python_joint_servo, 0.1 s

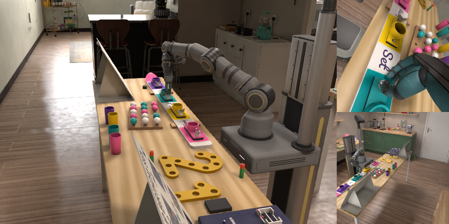R joints 48 56 -34 45 43 101 -137, 321 -424 65, -10 -23 -97, 40 88 -26, 18, tips 13 24 105, 18 55 105, 3 55 105. Torso joints 429. Base. Camera 785 1143 589, -26 -89 -36, -96 27 2
arm.servo_j([0.846, 0.977, -0.597, 0.790, 0.749, 1.764, -2.392])
arm.gripper.move(0.018)
arm.move_thumb(0.013, 0.024, 0.105)
arm.move_index(0.018, 0.055, 0.105)
arm.move_middle(0.003, 0.055, 0.105)
torso.move(0.429)
base.move(0.000, 0.000, 0.000)

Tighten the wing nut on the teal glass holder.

arm.servo_j([0.823, 0.934, -0.607, 0.929, 0.806, 1.641, -2.232])
arm.move_thumb(0.013, 0.024, 0.104)
arm.move_middle(0.003, 0.054, 0.105)
